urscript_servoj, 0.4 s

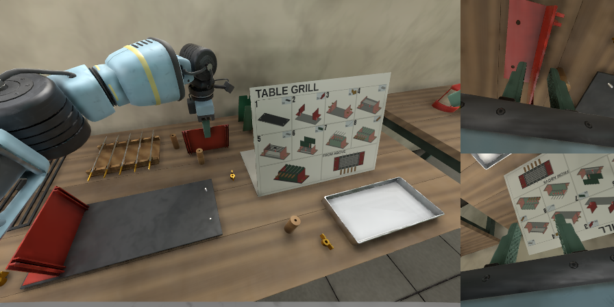R joints 150 76 -75 118 98 -103 43, 440 -384 313, 47 1 -88, -1 100 1, 50. L joints 129 10 -96 58 -82 91 -29, 636 81 95, 0 1 -100, -97 -24 0, 32. Torso joints 344. Base. Head 0 47. Camera 215 0 424, 69 0 -73, 0 -100 0
servoj([2.6201, 1.3186, -1.3034, 2.0510, 1.7138, -1.8062, 0.7453]) # right
rq_move(140) # right
servoj([2.2553, 0.1801, -1.6752, 1.0041, -1.4227, 1.5868, -0.5099]) # left
rq_move(182) # left
set_torso([0.344])
set_base([0.000, 0.000, 0.0000])
set_head([0.0002, 0.8131])

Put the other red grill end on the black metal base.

servoj([2.2539, 0.1802, -1.6754, 1.0030, -1.4239, 1.5851, -0.5107]) # left
rq_move(255) # left
set_head([-0.0017, 0.8110])
